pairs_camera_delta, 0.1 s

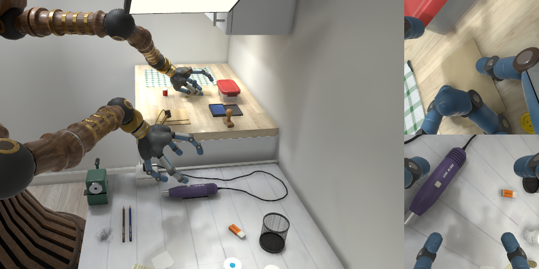R -72 104 1084, 62 62 49, 16 51 -85, 137, tips 0 -78 179, 79 0 179, 0 78 179, -78 0 179. L -11 -225 1670, 75 48 45, 19 50 -84, 50, tips 0 21 175, 85 0 179, 2 -48 182, 26 0 113. Camera 1582, 4 -86 -51

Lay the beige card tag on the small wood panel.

R: position x=+0 y=+0 z=+0 rotation rx=-0.1 ry=+0.0 rz=+0.0 grip=+1 thumb thumb_x=+0 thumb_y=+0 thumb_z=+0 index index_x=+0 index_y=+0 index_z=+0 middle middle_x=+0 middle_y=+0 middle_z=+0 ring ring_x=+0 ring_y=+0 ring_z=+0 | L: position x=+0 y=+1 z=+0 rotation rx=-0.2 ry=+0.0 rz=+0.0 grip=-14 thumb thumb_x=+0 thumb_y=+7 thumb_z=+0 index index_x=+0 index_y=+0 index_z=+0 middle middle_x=-3 middle_y=+11 middle_z=-3 ring ring_x=+0 ring_y=+0 ring_z=+0
